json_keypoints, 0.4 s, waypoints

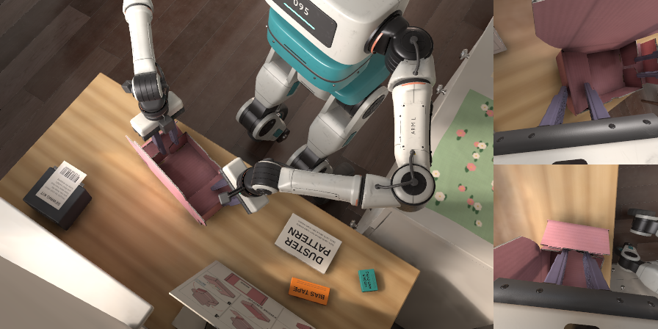R 517 -82 69, 1 11 -99, -100 0 -1, 33. L 505 120 64, 19 -40 -90, -8 -92 39, 38. Base. Camera 786 477 1338, -28 -27 -92, -73 68 2
{"right": {"points": [516.2, -95.4, 188.3, 543.8, -82.2, 69.2, 491.0, -82.1, 68.7]}, "left": {"points": [482.8, 167.3, 171.5, 502.6, 92.9, 74.9, 507.3, 146.3, 52.3]}, "base": [0.0, 0.0, 0.000]}

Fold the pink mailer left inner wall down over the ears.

{"right": {"points": [515.8, -96.9, 176.6, 542.7, -84.5, 57.4, 489.6, -84.3, 57.2]}, "left": {"points": [466.7, 133.4, 150.8, 503.2, 91.4, 41.1, 505.6, 145.1, 34.7]}, "base": [0.1, -0.2, -0.001]}
